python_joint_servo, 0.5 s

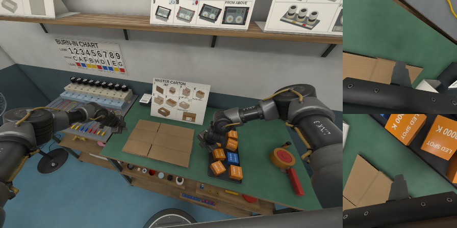R joints 82 31 -124 104 -45 -28 36, 496 -227 69, 25 6 -97, -83 -51 -24, 0. L joints 76 27 -113 61 -36 0 31, 674 263 60, 32 -19 -93, 94 -9 34, 0. Torso joints 862. Base. Head -5 47. Camera 130 -7 758, 68 -6 -73, -9 -100 0
right.servo_j([1.434, 0.549, -2.168, 1.822, -0.784, -0.485, 0.622])
right.gripper.move(0.000)
left.servo_j([1.320, 0.475, -1.979, 1.069, -0.630, -0.002, 0.532])
left.gripper.move(0.000)
torso.move(0.862)
base.move(0.000, 0.000, 0.000)
head.move(-0.087, 0.813)

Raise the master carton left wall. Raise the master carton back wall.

right.servo_j([1.366, 0.482, -2.162, 1.751, -0.713, -0.569, 0.101])
left.servo_j([1.293, 0.458, -1.984, 1.029, -0.607, 0.007, 0.520])
head.move(-0.089, 0.814)
